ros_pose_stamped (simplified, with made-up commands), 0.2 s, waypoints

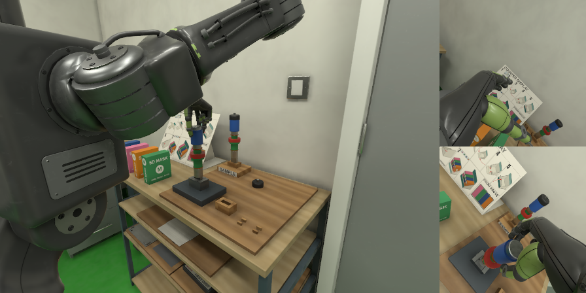R 462 -78 1054, 1 0 -100, 100 -1 1, 53, tips 15 13 124, 24 81 125, 6 81 125, -10 40 66, -21 39 60. L 429 299 1220, 53 -81 -25, -84 -54 -3, 96, tips 15 12 123, 21 -106 124, 4 -106 125, -13 -107 122, -28 -104 102. Base. Camera -175 -440 1213, 88 38 -29, 39 -92 -1
right_pose: {position: {x: 0.4622, y: -0.0776, z: 1.0539}, orientation: {x: 0.709, y: 0.705, z: 0.004, w: 0.001}}
right_gripper: {position: 0.0527}
right_thumb: {thumb_x: 0.0149, thumb_y: 0.0128, thumb_z: 0.1243}
right_index: {index_x: 0.0241, index_y: 0.0805, index_z: 0.1255}
right_middle: {middle_x: 0.0063, middle_y: 0.0805, middle_z: 0.1255}
right_ring: {ring_x: -0.0099, ring_y: 0.0404, ring_z: 0.0659}
right_little: {little_x: -0.0212, little_y: 0.0387, little_z: 0.0599}
left_pose: {position: {x: 0.4291, y: 0.2990, z: 1.2196}, orientation: {x: 0.690, y: -0.385, z: 0.543, w: 0.283}}
left_gripper: {position: 0.0960}
left_thumb: {thumb_x: 0.0150, thumb_y: 0.0120, thumb_z: 0.1231}
left_index: {index_x: 0.0211, index_y: -0.1056, index_z: 0.1242}
left_middle: {middle_x: 0.0040, middle_y: -0.1062, middle_z: 0.1253}
left_ring: {ring_x: -0.0126, ring_y: -0.1069, ring_z: 0.1215}
left_little: {little_x: -0.0281, little_y: -0.1044, little_z: 0.1022}
base: {forward: 0.0000, left: 0.0000, turn_left: 0.000}

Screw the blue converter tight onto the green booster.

right_pose: {position: {x: 0.4629, y: -0.0786, z: 1.0537}, orientation: {x: 0.551, y: 0.834, z: 0.003, w: 0.001}}
right_gripper: {position: 0.0427}
right_thumb: {thumb_x: 0.0149, thumb_y: 0.0177, thumb_z: 0.1243}
right_index: {index_x: 0.0241, index_y: 0.0756, index_z: 0.1255}
right_middle: {middle_x: 0.0063, middle_y: 0.0756, middle_z: 0.1255}
right_ring: {ring_x: -0.0100, ring_y: 0.0405, ring_z: 0.0655}
right_little: {little_x: -0.0213, little_y: 0.0392, little_z: 0.0595}
left_pose: {position: {x: 0.4293, y: 0.2988, z: 1.2196}, orientation: {x: 0.690, y: -0.386, z: 0.543, w: 0.283}}
base: {forward: 0.0000, left: 0.0001, turn_left: 0.000}
